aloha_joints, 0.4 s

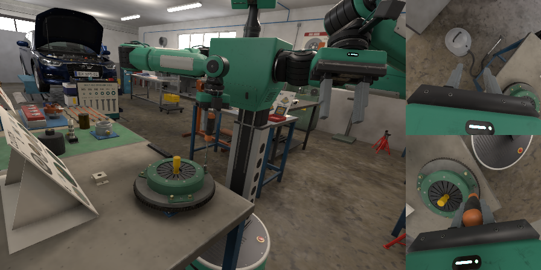R joints 87 8 -91 115 -94 90 -134, 387 71 238, 1 -2 -100, -88 48 -1, 29. L joints 64 81 -45 126 71 -97 -116, 502 456 384, 43 21 -88, 42 -91 0, 45. Torso joints 732. Base. Camera 948 489 445, -74 -59 -33, -64 76 9
[1.118, 1.415, -0.782, 2.199, 1.244, -1.687, -2.028, 0.41, 1.522, 0.145, -1.597, 2.007, -1.634, 1.578, -2.347, 0.26, 0.732, 0.000, 0.000, 0.000]

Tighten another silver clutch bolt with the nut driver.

[1.118, 1.416, -0.782, 2.200, 1.244, -1.687, -2.028, 0.41, 1.498, 0.139, -1.576, 2.007, -1.645, 1.596, -1.463, 0.00, 0.732, 0.000, 0.000, 0.000]
